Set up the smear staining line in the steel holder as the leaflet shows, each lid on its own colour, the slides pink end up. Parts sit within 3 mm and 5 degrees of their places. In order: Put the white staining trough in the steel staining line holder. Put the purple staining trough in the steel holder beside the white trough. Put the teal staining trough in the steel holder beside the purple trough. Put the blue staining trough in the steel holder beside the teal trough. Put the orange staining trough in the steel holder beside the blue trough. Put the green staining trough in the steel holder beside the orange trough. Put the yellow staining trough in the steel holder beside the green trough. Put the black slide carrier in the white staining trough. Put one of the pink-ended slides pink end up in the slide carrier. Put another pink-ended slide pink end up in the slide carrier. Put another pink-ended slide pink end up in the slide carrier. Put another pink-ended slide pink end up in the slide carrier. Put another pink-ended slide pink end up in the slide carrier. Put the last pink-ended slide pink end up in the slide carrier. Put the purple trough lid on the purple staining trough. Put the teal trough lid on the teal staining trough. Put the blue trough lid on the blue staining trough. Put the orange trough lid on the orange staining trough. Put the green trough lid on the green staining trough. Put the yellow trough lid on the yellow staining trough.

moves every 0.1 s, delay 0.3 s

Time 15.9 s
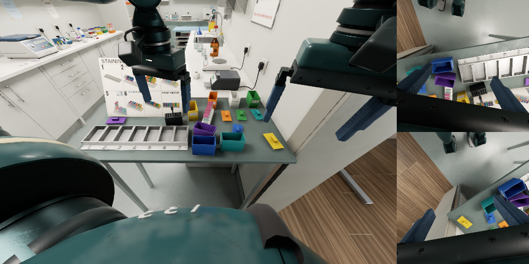C545 R549542294500600500409500541110e608499250 L479550325500600499408500540110e407493302 E524545

hold
B501501503
B503502510
B507505520
B510508531
B513511542
B516513551
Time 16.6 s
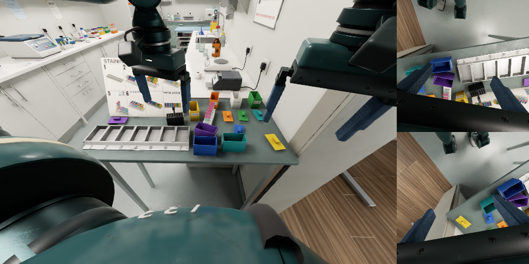C545 R549542294500600500409500541110e608499249 L479550325500600499408500540110e408493303 E524545

B519515558
B521517565
B522519572
B524521578
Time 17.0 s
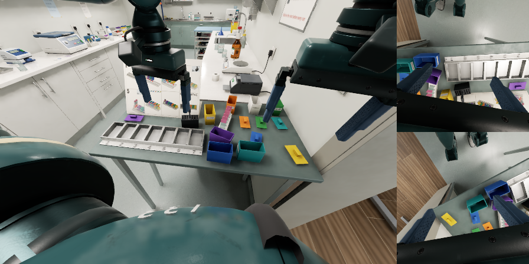C545 R549542294500600500409500541110e608499247 L479550325500600499408500540110e409493303 E524545

B525522580
B526522583
B526522584
B525522583
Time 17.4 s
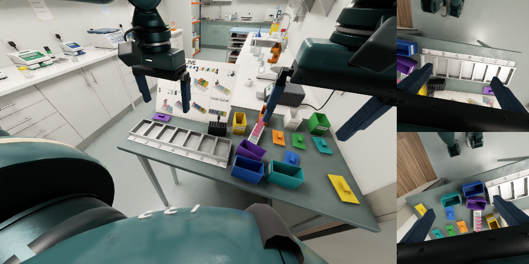C545 R549542294500600499409501541110e609499245 L479550325500600499408500540110e410493303 E524545

B525522582
B524521578
B523520574
B521518568
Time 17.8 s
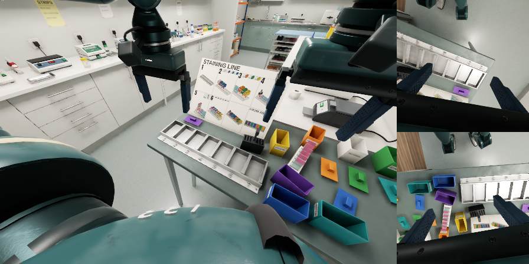C545 R549542294500600499409501541110e609499245 L479550325500600499408501540110e410493303 E524545

B519516561
B517514553
B514511544
B511509535
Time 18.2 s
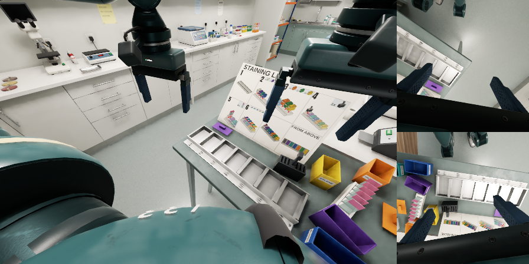C545 R549542294500600499409501541110e608499246 L479550325500600499408501540110e409493303 E524545

B507506524
B504503513
hold
hold
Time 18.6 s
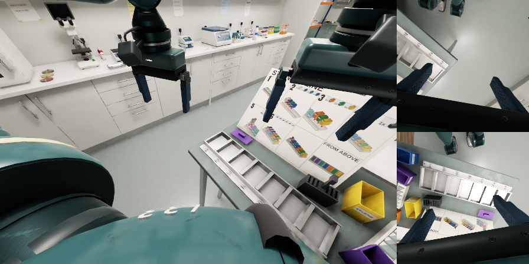C545 R549542294500600499409501541110e608499249 L479550325500600499408501540110e408493302 E524545

hold
hold
hold
hold
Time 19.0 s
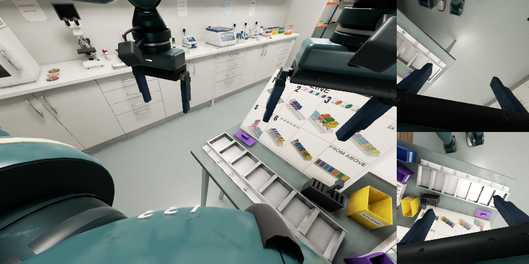C545 R549542294500600500409501541110e607499250 L479550325500600499408500540110e407493302 E524545

hold
E494500
E474500
E442500
E407500
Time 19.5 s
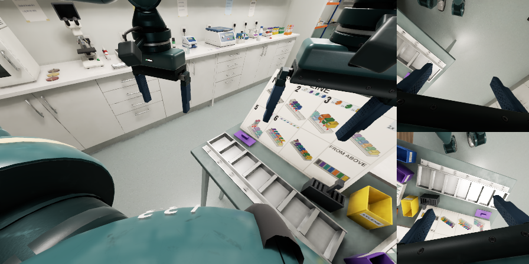C545 R549542294500600500409501541110e607499250 L479550325500600499408500540110e407493302 E524545

E379500
E361500
E357500
E368500
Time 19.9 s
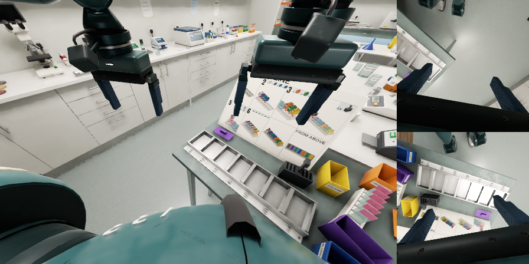C545 R531542304500600500402501517110e599499276 L456550317500600499401500516110e392493278 E510545

E392500
E427500
hold
hold
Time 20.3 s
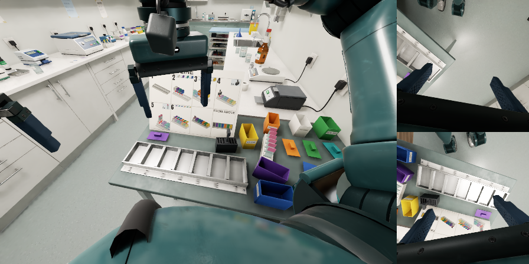C545 R485542309501600500408501461110e557499322 L415550278501600500408500460110e383493211 E477545

hold
hold
hold
hold
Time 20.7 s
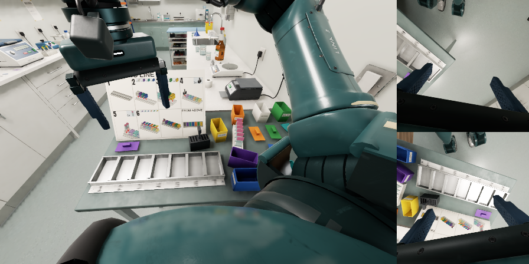C545 R470542305501600500417501444110e539499331 L407550262501600500418500443110e388493189 E466545

R502501501500500500460
R511505509500501500460
R522509518500503500460
R532513527500505500466
R538516532500506500500e546518507
R541518535500506500500e550520503
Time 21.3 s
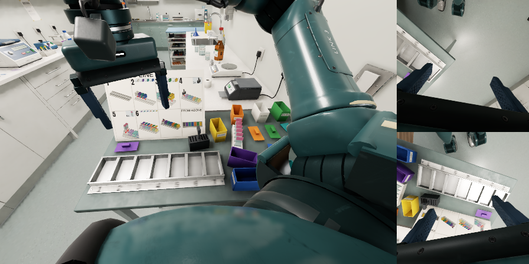C545 R472543306501600500417501444100e540500332 L407550261501600500418500443110e389493189 E466545

R542518535500506500500
R541517534500506500500
R541517534500506500500
R541517534501505499500
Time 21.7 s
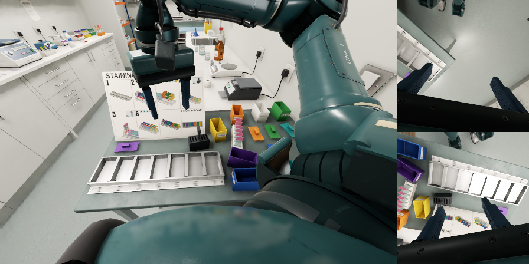C545 R487549318500600500413500451066e558507335 L407550261501600500418500443110e389493188 E466545

R542518535501505499500
R541518535501506500500e537520485
R542518535500506500500
R541517535500506500500
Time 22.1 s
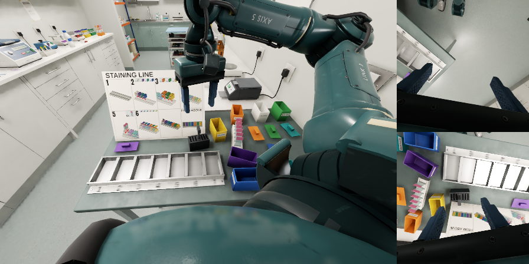C545 R504557332500600500409500458066e577518333 L407550261501600500418500443110e389493188 E466545

R541518534500506499500
R541517535501506499500
R542517535501506500500
R541517534501506500500
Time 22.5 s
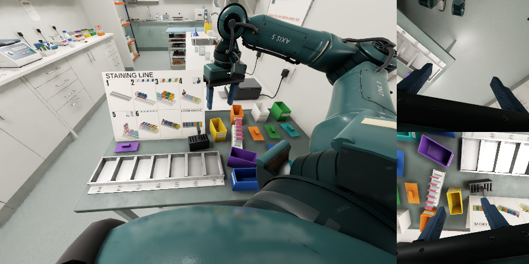C545 R522565346500600499406500466066e591527326 L407550261501600500418500443110e388493188 E466545

R542518535501506500500
R541517535501506500500
R542517535501506500500
R541517535501506499500
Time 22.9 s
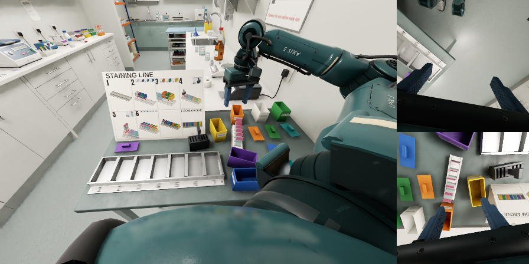C545 R539572360500600500403500474066e599534320 L407550261501600500418500443110e389493188 E466545

R541518534500506499500
R541518535500506500500
R541517535501506500500
R539516534501505500500
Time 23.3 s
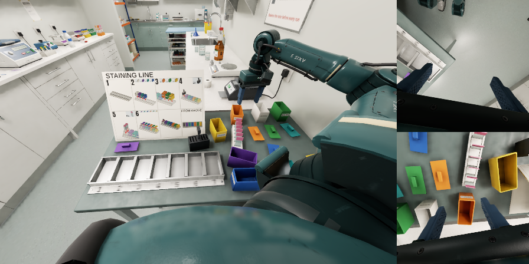C545 R557579374500600500402500483066e603537317 L407550261501600500418500443110e389493188 E466545

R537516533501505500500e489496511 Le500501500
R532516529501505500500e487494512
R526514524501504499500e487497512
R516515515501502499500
